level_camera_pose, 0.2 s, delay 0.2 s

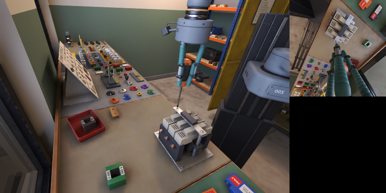R 149 225 465, 0 100 -1, 19 -1 -98, 28. Base. Camera 1345, 2 54 84, 100 -4 0
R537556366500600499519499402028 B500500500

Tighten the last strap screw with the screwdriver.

R537555366500600498531498405019
